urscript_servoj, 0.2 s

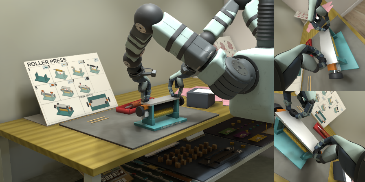R joints 147 3 43 125 44 6 25, 462 -63 126, 2 2 -100, 100 -8 2, 15, tips 10 26 104, 20 50 105, 6 57 105, -9 36 47. L joints 134 24 32 100 6 -27 -69, 515 77 127, -1 0 -100, -36 93 0, 17, tips 12 -25 104, 20 -54 105, 5 -55 105, -8 -36 47. Torso joints 670. Base. Camera -460 1219 493, 65 -73 -22, -75 -66 -2
servoj([2.5690, 0.0572, 0.7580, 2.1744, 0.7604, 0.1045, 0.4293]) # right
rq_move(208) # right
set_thumb([0.010, 0.026, 0.104]) # right
set_index([0.020, 0.050, 0.105]) # right
set_middle([0.006, 0.057, 0.105]) # right
set_ring([-0.009, 0.036, 0.047]) # right
servoj([2.3458, 0.4131, 0.5620, 1.7459, 0.0997, -0.4694, -1.2036]) # left
rq_move(202) # left
set_thumb([0.012, -0.025, 0.104]) # left
set_index([0.020, -0.054, 0.105]) # left
set_middle([0.005, -0.055, 0.105]) # left
set_ring([-0.008, -0.036, 0.047]) # left
set_torso([0.670])
set_base([0.000, 0.000, 0.0000])

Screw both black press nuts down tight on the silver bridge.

servoj([2.5700, 0.0601, 0.7564, 2.1729, 0.7599, 0.0995, 0.4245]) # right
rq_move(215) # right
set_thumb([0.011, 0.026, 0.104]) # right
set_ring([-0.009, 0.035, 0.048]) # right
servoj([2.3451, 0.4123, 0.5614, 1.7422, 0.0986, -0.4744, -1.2064]) # left
rq_move(210) # left
set_base([0.000, 0.000, 0.0002])
